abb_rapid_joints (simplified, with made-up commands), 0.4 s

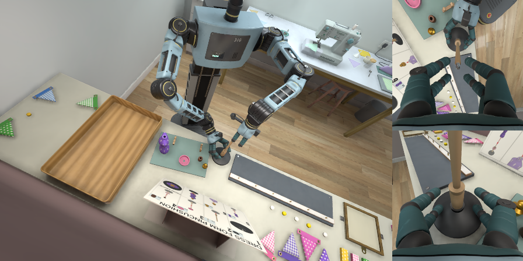R joints 64 22 -123 90 -29 -50 -149, 511 8 41, 79 44 -43, 49 -87 -1, 59, tips 19 -38 131, 19 37 131, -19 38 131, -19 -37 131. L joints 92 13 -92 72 -88 89 -166, 526 24 246, 0 0 -100, -71 70 0, 25, tips 18 20 131, 19 -21 131, -19 -20 131, -19 20 131. Torso joints 779. Base. Camera 865 -350 937, -49 21 -85, 14 98 16
T_ROB_R: MoveAbsJ [64.0,21.6,-123.0,90.0,-29.1,-50.1,-149.3], v10, fine, tool0;
T_ROB_R: g_MoveTo 58.8;
T_ROB_R: Set_thumb [18.9,-37.5,130.7];
T_ROB_R: Set_index [18.6,37.4,131.0];
T_ROB_R: Set_middle [-18.6,37.9,130.7];
T_ROB_R: Set_ring [-18.6,-37.4,130.8];
T_ROB_L: MoveAbsJ [91.6,12.9,-92.2,71.8,-88.1,88.6,-165.9], v10, fine, tool0;
T_ROB_L: g_MoveTo 24.6;
T_ROB_L: Set_thumb [18.3,20.1,131.1];
T_ROB_L: Set_index [18.6,-20.6,131.4];
T_ROB_L: Set_middle [-18.6,-20.2,131.2];
T_ROB_L: Set_ring [-18.6,19.8,131.2];
Set_torso [778.5];
Set_base [0.0,0.0,0.0];

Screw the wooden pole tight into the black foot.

T_ROB_R: MoveAbsJ [65.8,23.6,-123.5,93.4,-28.3,-49.7,-150.4], v40, fine, tool0;
T_ROB_R: g_MoveTo 40.8;
T_ROB_R: Set_thumb [18.9,-28.5,130.8];
T_ROB_R: Set_index [18.6,23.9,130.1];
T_ROB_R: Set_middle [-18.6,24.7,129.8];
T_ROB_R: Set_ring [-18.6,-24.4,130.0];
T_ROB_L: MoveAbsJ [94.6,14.4,-89.9,73.4,-86.4,90.4,-157.6], v60, fine, tool0;
T_ROB_L: g_MoveTo 44.5;
T_ROB_L: Set_thumb [18.3,30.2,131.1];
T_ROB_L: Set_index [18.6,-30.6,131.4];
T_ROB_L: Set_middle [-18.6,-30.2,131.2];
T_ROB_L: Set_ring [-18.6,30.8,131.2];
Set_base [-0.1,-0.1,0.0];
